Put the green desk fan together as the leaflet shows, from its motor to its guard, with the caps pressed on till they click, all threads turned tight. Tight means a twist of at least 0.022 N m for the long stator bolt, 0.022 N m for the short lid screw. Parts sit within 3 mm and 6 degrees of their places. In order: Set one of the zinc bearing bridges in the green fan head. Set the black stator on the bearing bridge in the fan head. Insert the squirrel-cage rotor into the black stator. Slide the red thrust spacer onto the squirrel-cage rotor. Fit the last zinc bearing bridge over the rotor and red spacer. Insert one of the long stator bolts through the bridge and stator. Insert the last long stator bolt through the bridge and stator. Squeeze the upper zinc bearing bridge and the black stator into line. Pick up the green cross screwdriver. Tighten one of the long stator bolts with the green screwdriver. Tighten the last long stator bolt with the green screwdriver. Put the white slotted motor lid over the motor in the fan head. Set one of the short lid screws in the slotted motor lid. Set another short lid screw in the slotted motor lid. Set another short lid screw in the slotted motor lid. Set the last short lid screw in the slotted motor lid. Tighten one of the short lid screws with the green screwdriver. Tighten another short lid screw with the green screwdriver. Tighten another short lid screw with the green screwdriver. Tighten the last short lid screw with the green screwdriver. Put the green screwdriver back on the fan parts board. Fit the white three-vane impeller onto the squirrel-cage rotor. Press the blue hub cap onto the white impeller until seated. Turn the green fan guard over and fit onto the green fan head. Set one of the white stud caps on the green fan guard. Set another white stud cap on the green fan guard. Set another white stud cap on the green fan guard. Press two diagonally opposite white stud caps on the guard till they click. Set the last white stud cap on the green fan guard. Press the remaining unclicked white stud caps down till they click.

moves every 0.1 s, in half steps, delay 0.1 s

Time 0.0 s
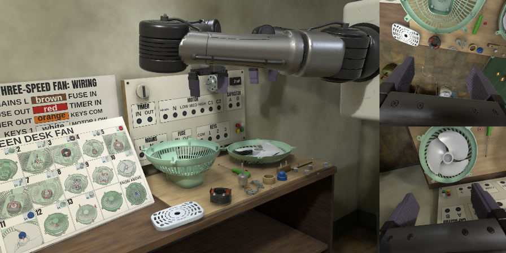C512 R572525573500600500417500445094e652491581 L512526495500600500583500555094e486491419

hold
R500494500 L500494500
R500482500e500482500 L500480500e500482500
R500464500e500464500 L500464500e500464500
R500450500e500452500 L500452500e500452500
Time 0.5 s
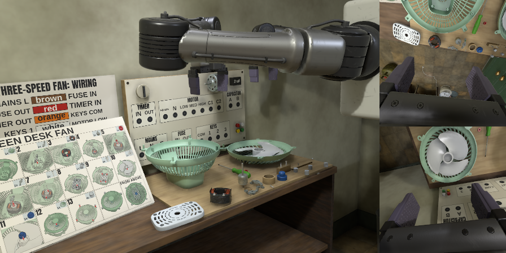C512 R572521573500600500417500445094e652487581 L512521495500600500583500555094e486487419

R500446500e500450500 L500448500e500452500
R500448500e500450500 L500448500e500452500
R500456500e500454500 L500456500e500454500
R500472500e500466500 L500472500e500462500
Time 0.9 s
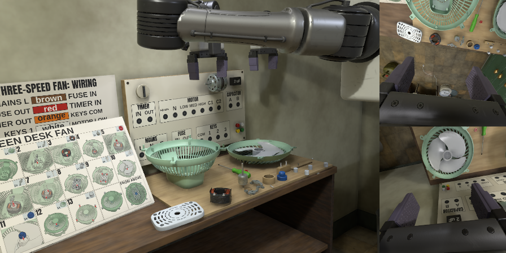C512 R572510573500600500417500445094e652477581 L512511495500600500583500555094e486477419

R500490500
hold
L500500500
hold
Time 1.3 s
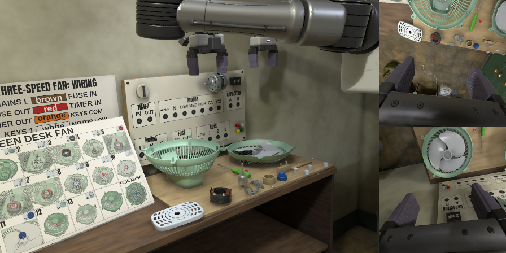C512 R572509573500600500416500445094e652475581 L512510495500600500583500555094e486475418

hold
B500501500
B500507500
B500518500
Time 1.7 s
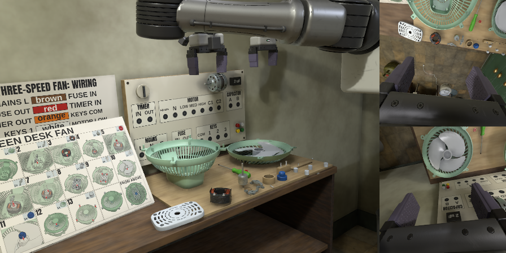C512 R572509573500600500416500445094e652475581 L512510495500600500583500555094e485475418

B499530500
B499541500
B500550500
B500558500
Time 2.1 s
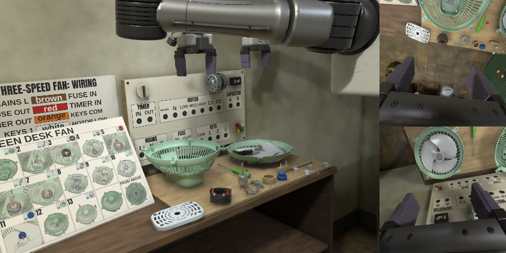C512 R558509564500600500417500445094e639475572 L499510486500600500583500555094e472475409

B499563501
B498567501
B499569500
B500568500
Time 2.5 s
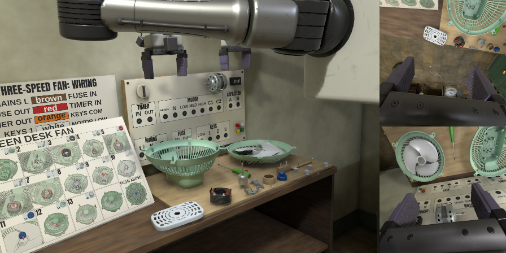C512 R535509548500600500417500445094e615475556 L476510470500600500583500555094e449475393

B499565500
B499561500
B499555500
B499546501
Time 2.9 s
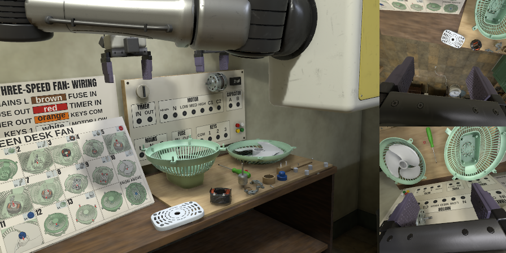C512 R513509533500600500417500445094e594475542 L454509455500600500583500555094e428475379

B500537501
B500526500
B499515500
B500504504
